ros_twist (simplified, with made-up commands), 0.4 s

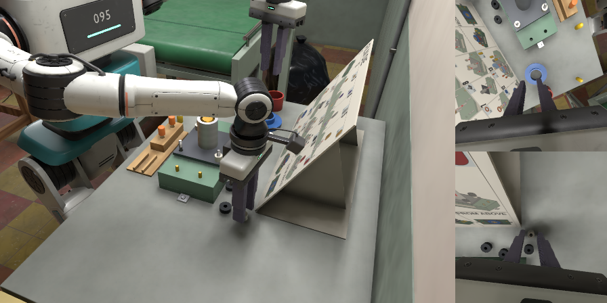R 592 -92 26, 0 0 -100, 5 -100 0, 31. L 470 239 189, 0 -1 -100, -99 15 0, 28. Base. Camera 836 -555 577, -42 68 -61, 84 54 2

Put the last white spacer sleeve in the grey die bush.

right_twist: {linear: {x: -0.002, y: 0.001, z: -0.022}, angular: {x: 0.00, y: 0.00, z: 0.02}}
right_gripper: {position: 0.031}
left_twist: {linear: {x: 0.000, y: 0.000, z: 0.000}, angular: {x: 0.00, y: 0.00, z: 0.00}}
left_gripper: {position: 0.028}
cmd_vel: {linear: {x: 0.000, y: 0.000}, angular: {z: 0.000}}
